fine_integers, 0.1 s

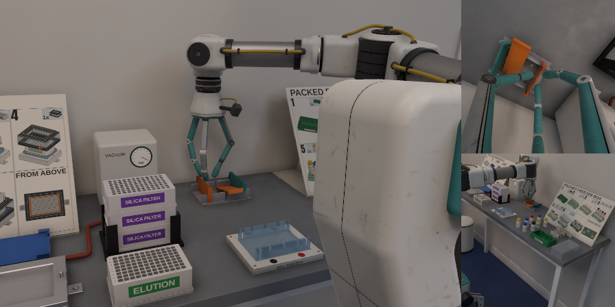R 688 -14 72, -1 0 -100, -3 100 0, 21, tips 0 -17 199, 15 9 199, -15 8 199. Camera -163 280 413, 88 -37 -30, -37 -93 4
68796,-1358,7209,403,-31305,49,2140,0,-1739,19947,1477,858,19941,-1465,827,19927

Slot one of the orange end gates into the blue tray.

70859,-596,6577,400,-31435,47,2108,0,-1761,19953,1438,835,19937,-1473,831,19922
